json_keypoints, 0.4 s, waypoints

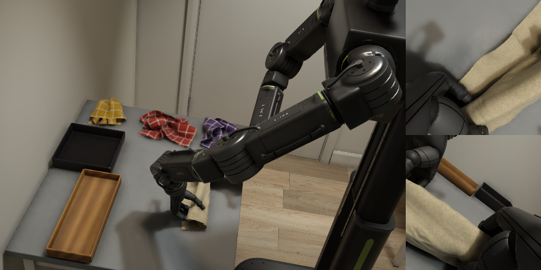R 384 -29 24, 28 13 -95, 96 1 28, 14, tips 12 23 104, 18 51 105, 3 48 104, -11 47 103, -24 46 92. L 381 95 25, -84 -12 -53, -53 0 85, 13, tips 12 -24 104, 17 -50 105, 3 -49 105, -10 -50 103, -23 -46 92. Base. Camera 336 1093 1111, 5 -78 -63, -98 -15 11
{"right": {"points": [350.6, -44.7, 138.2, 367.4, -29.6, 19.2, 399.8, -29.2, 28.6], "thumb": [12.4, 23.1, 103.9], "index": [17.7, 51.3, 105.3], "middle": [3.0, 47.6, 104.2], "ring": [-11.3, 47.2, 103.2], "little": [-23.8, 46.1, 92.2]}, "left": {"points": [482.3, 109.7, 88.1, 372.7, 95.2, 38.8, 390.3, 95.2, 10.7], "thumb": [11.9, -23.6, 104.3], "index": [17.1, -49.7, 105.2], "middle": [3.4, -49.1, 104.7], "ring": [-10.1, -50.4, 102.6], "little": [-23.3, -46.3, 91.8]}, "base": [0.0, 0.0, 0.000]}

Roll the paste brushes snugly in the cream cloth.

{"right": {"points": [350.4, -44.7, 137.8, 373.6, -29.4, 20.6, 393.1, -29.2, 26.3], "thumb": [13.5, 35.3, 101.2], "index": [17.7, 43.3, 103.3], "middle": [4.0, 44.6, 104.2], "ring": [-10.3, 43.2, 101.1], "little": [-23.4, 45.8, 92.1]}, "left": {"points": [482.5, 109.9, 87.5, 376.1, 95.2, 32.9, 386.9, 95.3, 15.7], "thumb": [13.5, -37.2, 100.5], "index": [17.2, -43.8, 103.3], "middle": [3.6, -47.3, 103.9], "ring": [-10.0, -47.6, 101.7], "little": [-23.3, -46.2, 91.8]}, "base": [0.0, 0.1, 0.000]}
